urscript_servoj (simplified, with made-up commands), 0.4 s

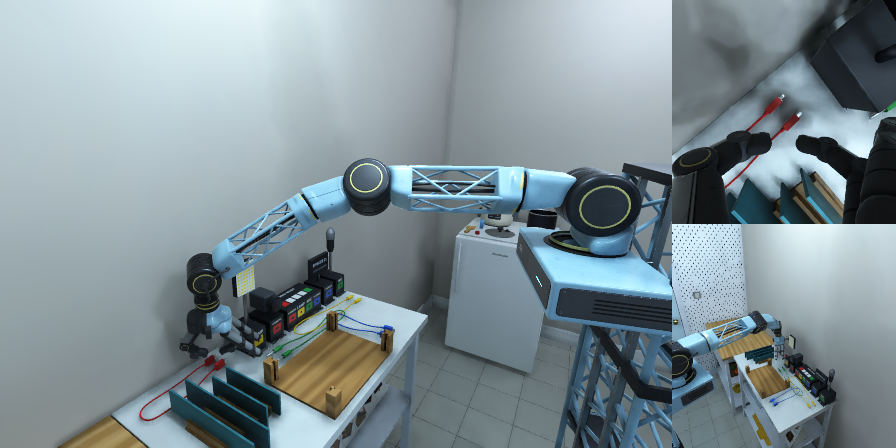R joints -1 86 37 45 122 -60 6, 964 164 61, 12 -18 -98, -85 -53 0, 28, tips 0 -27 158, 30 122 159, 0 25 160, -30 122 159. Torso joints 756. Camera 382 921 710, 27 -92 -28, -96 -29 1
servoj([-0.0110, 1.4948, 0.6455, 0.7831, 2.1228, -1.0411, 0.0999])
rq_move(207)
set_thumb([0.000, -0.027, 0.158])
set_index([0.030, 0.122, 0.159])
set_middle([0.000, 0.025, 0.160])
set_ring([-0.030, 0.122, 0.159])
set_torso([0.756])

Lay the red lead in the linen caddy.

servoj([-0.0152, 1.5282, 0.6507, 0.7472, 2.1230, -1.0360, 0.0883])
set_index([0.030, 0.125, 0.156])
set_middle([0.000, 0.025, 0.161])
set_ring([-0.030, 0.125, 0.156])
